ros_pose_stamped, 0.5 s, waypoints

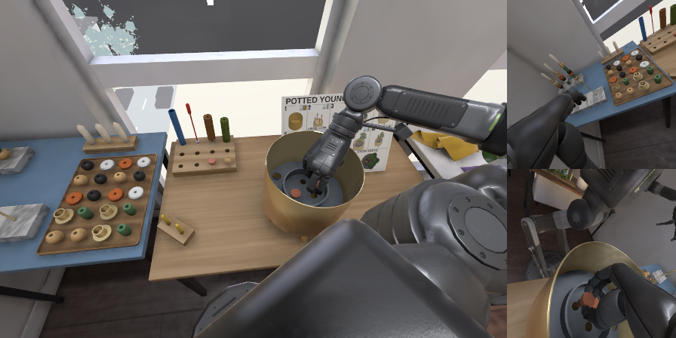R 198 -359 224, 0 1 -100, -26 97 1, 19, tips 14 30 124, 24 64 125, 6 63 125, -10 43 56, -22 42 51. L 371 402 340, 0 0 -100, -97 26 0, 96, tips 14 31 112, 21 -124 112, 4 -125 113, -13 -125 110, -29 -121 89. Base. Head -36 52. Camera 62 -44 676, 48 -36 -80, -59 -81 1
right_pose: {position: {x: 0.1975, y: -0.3593, z: 0.2242}, orientation: {x: 0.130, y: -0.992, z: -0.004, w: 0.001}}
right_gripper: {position: 0.0190}
right_thumb: {thumb_x: 0.0144, thumb_y: 0.0297, thumb_z: 0.1238}
right_index: {index_x: 0.0237, index_y: 0.0640, index_z: 0.1251}
right_middle: {middle_x: 0.0062, middle_y: 0.0634, middle_z: 0.1247}
right_ring: {ring_x: -0.0100, ring_y: 0.0433, ring_z: 0.0558}
right_little: {little_x: -0.0219, little_y: 0.0420, little_z: 0.0506}
left_pose: {position: {x: 0.3708, y: 0.4021, z: 0.3396}, orientation: {x: 0.610, y: -0.792, z: 0.000, w: 0.002}}
left_gripper: {position: 0.0960}
left_thumb: {thumb_x: 0.0145, thumb_y: 0.0308, thumb_z: 0.1124}
left_index: {index_x: 0.0213, index_y: -0.1240, index_z: 0.1120}
left_middle: {middle_x: 0.0044, middle_y: -0.1246, middle_z: 0.1133}
left_ring: {ring_x: -0.0127, ring_y: -0.1251, ring_z: 0.1099}
left_little: {little_x: -0.0293, little_y: -0.1206, little_z: 0.0887}
base: {forward: 0.0000, left: 0.0000, turn_left: 0.000}
head: {pan: -0.629, tilt: 0.904}

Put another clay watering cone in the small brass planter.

right_pose: {position: {x: 0.1979, y: -0.3598, z: 0.2162}, orientation: {x: 0.128, y: -0.992, z: -0.003, w: 0.001}}
right_gripper: {position: 0.0041}
right_thumb: {thumb_x: 0.0174, thumb_y: 0.0555, thumb_z: 0.1138}
right_index: {index_x: 0.0215, index_y: 0.0504, index_z: 0.1205}
right_middle: {middle_x: 0.0055, middle_y: 0.0527, middle_z: 0.1202}
right_ring: {ring_x: -0.0103, ring_y: 0.0427, ring_z: 0.0561}
right_little: {little_x: -0.0214, little_y: 0.0416, little_z: 0.0510}
left_pose: {position: {x: 0.3709, y: 0.4022, z: 0.3394}, orientation: {x: 0.610, y: -0.792, z: 0.000, w: 0.002}}
left_thumb: {thumb_x: 0.0145, thumb_y: 0.0309, thumb_z: 0.1124}
left_index: {index_x: 0.0212, index_y: -0.1243, index_z: 0.1112}
left_little: {little_x: -0.0292, little_y: -0.1210, little_z: 0.0884}
head: {pan: -0.627, tilt: 0.903}
